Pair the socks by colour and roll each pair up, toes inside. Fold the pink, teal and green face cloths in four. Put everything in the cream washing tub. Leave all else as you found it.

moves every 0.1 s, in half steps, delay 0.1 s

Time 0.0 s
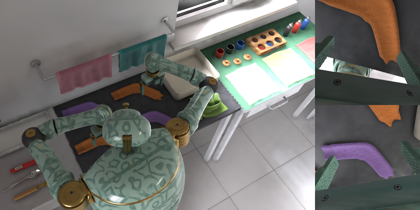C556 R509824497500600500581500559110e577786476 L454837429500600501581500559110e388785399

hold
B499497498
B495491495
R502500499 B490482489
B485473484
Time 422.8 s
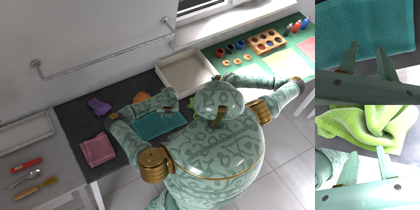C556 R602843488491600504562502579032e675771467 L530847469501599511600498509033e471788422

R544524509495534493500 L544520530491466499500
R541522508495534493500 L544520530493466498500
R537520507496530495500 L540518525493470498500
R530518506497526497500 L532516522496474500500
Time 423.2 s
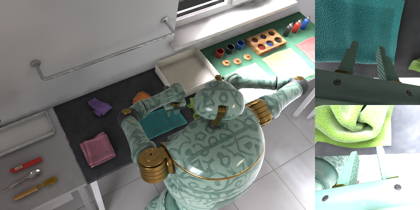C556 R611848490497600502579501561032e677769466 L539851476500600503594499534033e485789428

R523512504499520496500 L524510517496482500500
R516508502499514496500 L515506511497488499500
L507502506
R502500499
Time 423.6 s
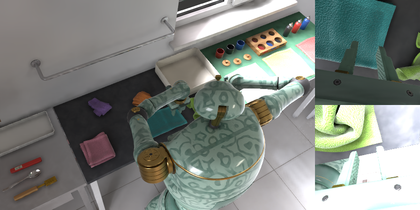C556 R616851491500600500588500548032e678767465 L545854479500600499588500547033e493789430

hold
hold
L500506500
L500512500
L500520500
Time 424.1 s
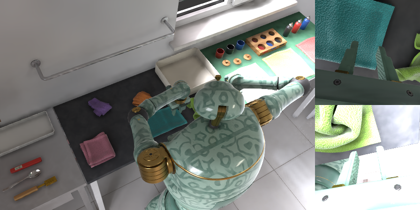C556 R616851491500600500588500548032e678767465 L545854480500600500588500547033e494789430

L500524500503498501500
L500522500
L500516500
hold
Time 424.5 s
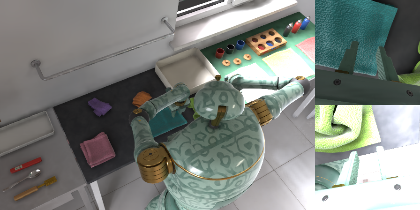C556 R616851491500600500588500548032e678767465 L545859480500600501588500548033e495792429

hold
hold
L500500500
L500504500
L499506498
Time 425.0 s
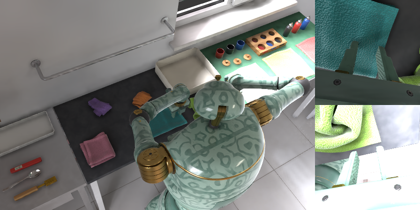C556 R616851491500600500588500548032e678767465 L545860480500600501588500548033e496792429

L499506498
L500504500
L500504500
L500504500
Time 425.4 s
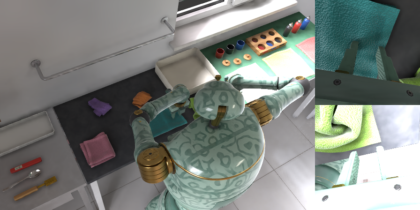C556 R616851491500600500588500548032e678767465 L545861480500600501588500548033e496793429

hold
L499504498500500500495
L497504497
L495504498500500500495
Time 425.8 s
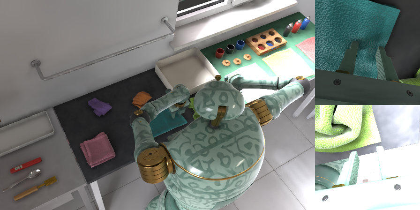C556 R616851491500600500588500548032e678767465 L545862480499600501588500548028e496793429

L494504496
L494504496500500500495
L492506497
L492506497500500500495
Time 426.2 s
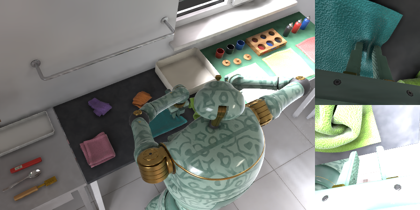C556 R616851491500600500588500548032e678767465 L544862479500600501588500548019e495793429

L492504495
L492506495498500501496
L492506495
L494504496500500500496
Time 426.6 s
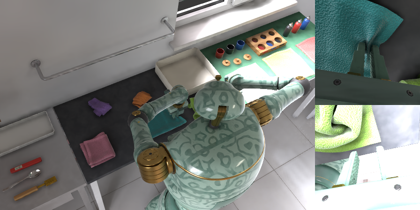C556 R616851491500600500588500548032e678767465 L543862479500600501588500548011e494793428

L494506496500500500500
L494506496
hold
hold
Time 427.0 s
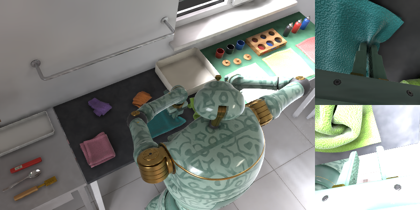C556 R616851491500600500588500548032e678767465 L543862478500600501588499548006e493793428

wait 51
L497500499
L495498498
L495494498
L496488500498500501500
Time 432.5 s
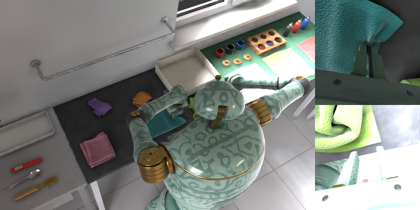C556 R616851491500600500588500548032e678767465 L543862478500600501588500548006e492793428

L497482499
L499480498
L499480498
L499482498
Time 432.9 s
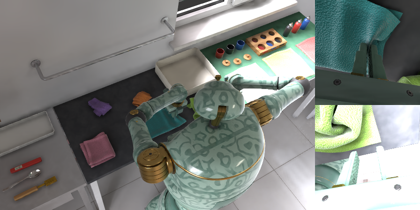C556 R616851491500600500588500548032e678767465 L542858478500600500588500548006e491792428

L499486498498500501500
L499490498
L500494500
hold
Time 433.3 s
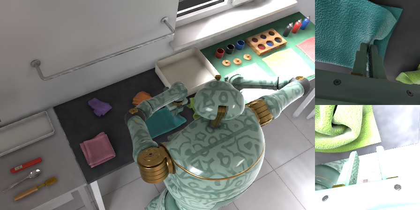C556 R616851491500600500588500548032e678767465 L542856478500600499588501548006e491790429

hold
hold
L502504499
L502508499
L502514499502500499500
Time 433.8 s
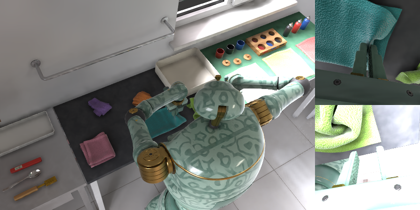C556 R616851491500600500588500548032e678767465 L542856478500600499588501548006e491790429

L502520499
L503520501
L504514500500500500507
L504508500
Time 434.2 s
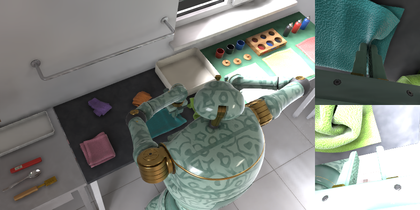C556 R616851491500600500588500548032e678767465 L542859478500600500588500548006e492792428

L503502501500500500508
L503500501
L503500501502500499509
hold
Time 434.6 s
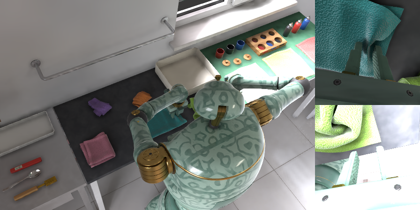C556 R616851491500600500588500548032e678767465 L543860479500600500588500548021e493792429

L502498499500500500509
L503498501
L503500501500500500504
L503500501
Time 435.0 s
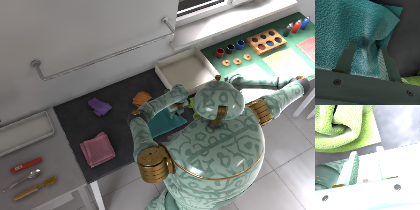C556 R616851491500600500588500548032e678767465 L543860479500600500588500548038e494792429

L502500499
hold
hold
L500500500496500506500
L497502499494500511500
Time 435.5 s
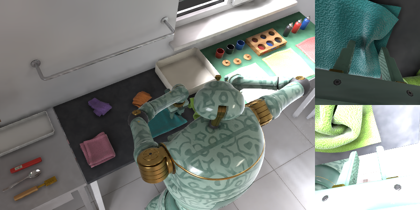C556 R616851491500600500588500548032e678767465 L544861479500600500588500548042e494793429

L497500499495498510500
L500500500
hold
hold
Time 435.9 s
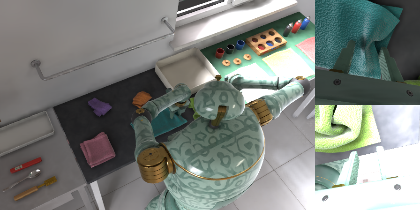C556 R616851491500600500588500548032e678767465 L544861479494600497587507548042e498791430

hold
L499502498
L499504498
L499506498
L500506500
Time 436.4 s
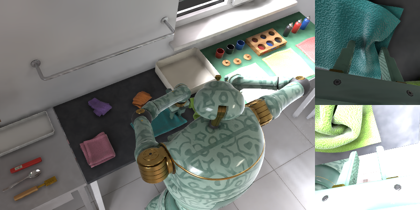C556 R616851491500600500588500548032e678767465 L544862479494600497587507548042e498792430

L500506500
L499506498
R500500500
L497506499500500500494
hold
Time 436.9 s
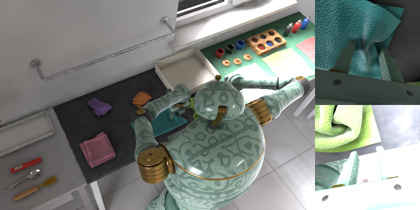C556 R616851491500600500588500548032e678767465 L544862479494600497587507548042e498792430

L495504498500500500495
L492504497
L492504495498500501494
L492506495
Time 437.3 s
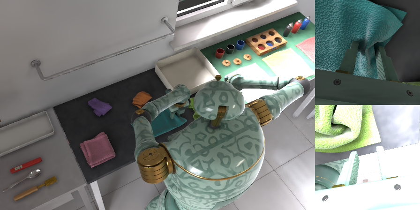C556 R616851491500600500588500548032e678767465 L543862479495600497588506548032e497792429

L492506495501500502495
L490504495
L490504495500500500494
L492506495
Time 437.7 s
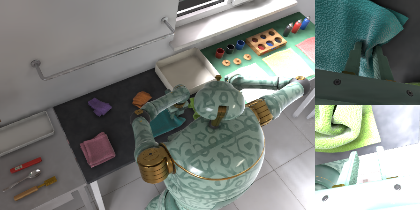C556 R616851491500600500588500548032e678767465 L542862478494600497588507548021e496792429

L492506497500500500495
L492506495
L492506495498500501496
L492504495
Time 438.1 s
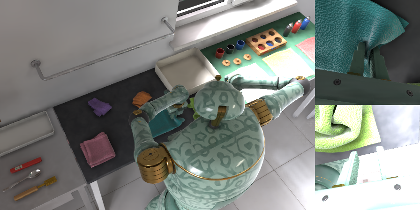C556 R616851491500600500588500548032e678767465 L541862477494600497588506548012e494793429

L492506497
hold
hold
hold
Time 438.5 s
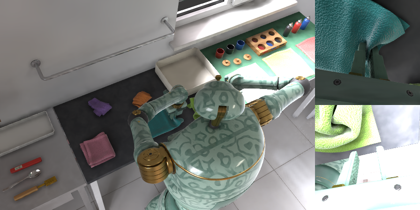C556 R616851491500600500588500548032e678767465 L540862477495600496588507548009e494793429

hold
hold
hold
hold
hold
L495506498
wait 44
L497496499500500500500
L495492498502500499500
L495484498
L495474498502500499500
